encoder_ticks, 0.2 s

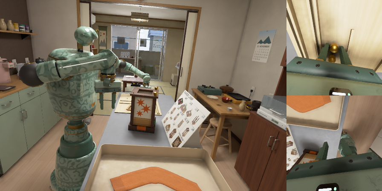R joints 118 75 -96 105 -127 129 43, 419 -418 1120, 0 0 -100, -86 -51 0, 40. L joints 93 65 -117 62 -97 74 -118, 473 569 866, 0 0 -100, -100 2 0, 34. Torso joints 345. Base. Camera 669 -1091 1405, -12 95 -30, 99 15 7
3388,2902,958,3241,602,3514,2542,40,3103,2783,717,2748,948,2885,707,34,345,0,0,2048

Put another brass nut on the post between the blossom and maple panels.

3387,2902,958,3241,602,3514,2542,40,3103,2782,717,2747,948,2886,706,18,345,0,0,2048
